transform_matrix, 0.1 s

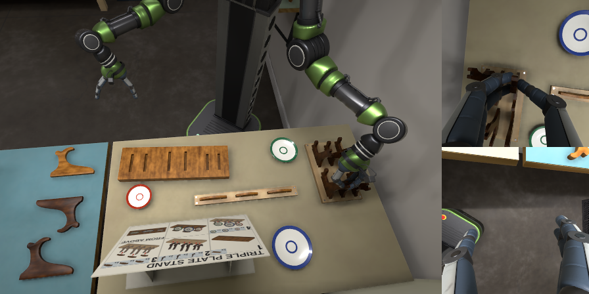R 487 -281 949, 33 -1 -94, 64 -73 23, 126, tips 0 -75 146, 12 74 147, -12 74 147. L 384 661 1002, 20 30 -93, 63 -77 -11, 3, tips 0 9 144, 12 -10 146, -12 -11 146. Base. Camera 836 407 1759, -41 -21 -89, -52 86 4
right matrix: 0.691 0.644 0.330 0.487 0.684 -0.729 -0.009 -0.281 0.235 0.232 -0.944 0.949; gripper: 0.126; thumb: 0.000 -0.075 0.146; index: 0.012 0.074 0.147; middle: -0.012 0.074 0.147
left matrix: 0.748 0.633 0.198 0.384 0.569 -0.766 0.299 0.661 0.341 -0.111 -0.933 1.002; gripper: 0.003; thumb: 0.000 0.009 0.144; index: 0.012 -0.010 0.146; middle: -0.012 -0.011 0.146
base: 0.000 0.000 0.000

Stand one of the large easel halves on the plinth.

right matrix: 0.690 0.643 0.331 0.486 0.684 -0.730 -0.008 -0.281 0.236 0.232 -0.944 0.949
left matrix: 0.747 0.633 0.202 0.394 0.569 -0.766 0.299 0.632 0.344 -0.108 -0.933 1.027; gripper: 0.000; thumb: 0.000 -0.018 0.126; index: 0.012 0.013 0.134; middle: -0.012 0.013 0.134
